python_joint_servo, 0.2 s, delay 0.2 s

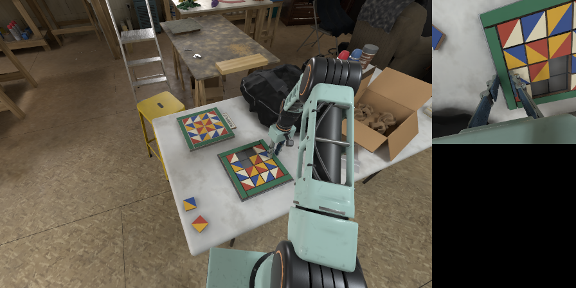R joints 9 62 0 80 0 37 -37, 596 -92 42, 0 -1 -100, -47 88 0, 29. Torso joints 407. Base. Camera -3 142 799, 64 6 -77, 9 -100 0
arm.servo_j([0.155, 1.087, -0.003, 1.403, -0.006, 0.654, -0.645])
arm.gripper.move(0.029)
torso.move(0.407)
base.move(0.000, 0.000, 0.000)

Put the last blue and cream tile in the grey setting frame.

arm.servo_j([0.160, 1.070, 0.000, 1.412, -0.008, 0.662, -0.651])
